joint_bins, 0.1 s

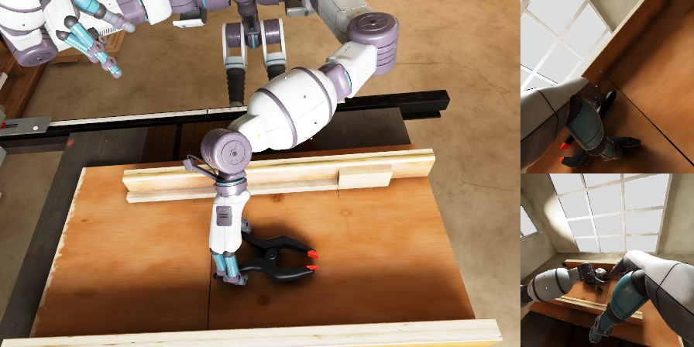R joints 126 59 -43 108 97 -84 66, 666 -211 390, 0 64 -77, 100 0 0, 85, tips 21 -14 152, 22 129 153, 9 54 93. L joints 133 17 -95 72 65 -70 46, 963 -17 41, 4 18 -98, -98 18 0, 96, tips 20 2 153, 29 -118 154, 6 -111 155. Torso joints 309. Camera 1292 92 814, -57 -6 -82, 2 100 -9

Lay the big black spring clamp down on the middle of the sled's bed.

128 128 128 128 128 128 128 183 128 128 128 128 128 128 128 128 128 128 128 128 128 128 128 128 173 128 128 128 128 128 128 128 128 128 128
